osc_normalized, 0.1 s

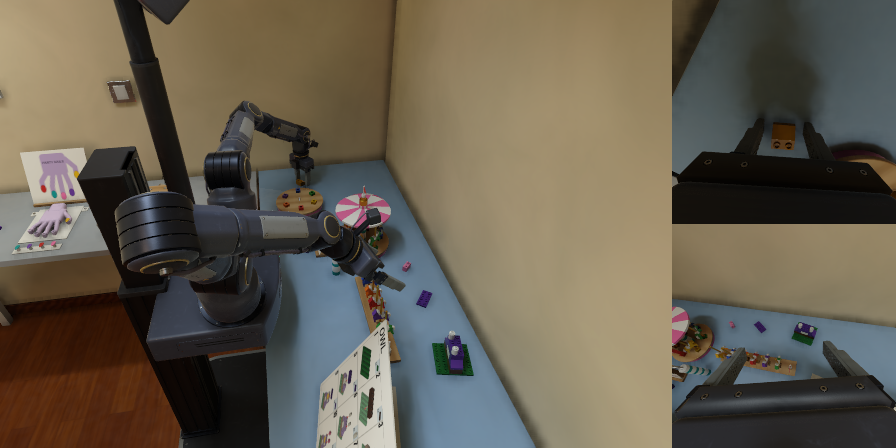R 413 -215 338, 68 18 -71, 25 -97 0, 110. L 310 719 13, 0 0 -100, 57 -82 0, 55. Base. Camera 196 -868 987, 13 78 -61, 99 -17 -1

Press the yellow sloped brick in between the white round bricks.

[0.000, 0.000, 0.000, 0.000, 0.000, 0.000, -1.00, 0.000, 0.000, 0.000, 0.000, 0.000, 0.000, 0.72, 0.000, 0.000, 0.000]
